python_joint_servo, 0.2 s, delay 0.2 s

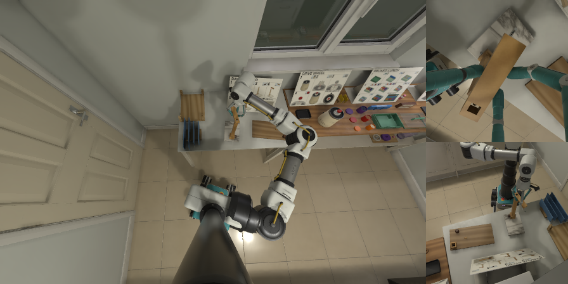R joints 93 15 -82 91 92 -98 135, 591 43 309, 1 0 -100, 51 -86 0, 29, tips 0 -26 199, 16 10 198, -15 10 198. Torso joints 402. Base. Camera 44 14 1142, 34 12 -93, 33 -94 0
arm.servo_j([1.624, 0.270, -1.440, 1.592, 1.599, -1.706, 2.356])
arm.gripper.move(0.029)
arm.move_thumb(0.000, -0.026, 0.199)
arm.move_index(0.016, 0.010, 0.198)
arm.move_middle(-0.015, 0.010, 0.198)
torso.move(0.402)
base.move(0.000, 0.000, 0.000)

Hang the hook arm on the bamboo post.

arm.servo_j([1.671, 0.290, -1.469, 1.596, 1.637, -1.697, 2.606])
arm.gripper.move(0.014)
arm.move_thumb(0.000, -0.014, 0.196)
arm.move_index(0.018, 0.003, 0.198)
arm.move_middle(-0.017, 0.003, 0.197)
torso.move(0.392)
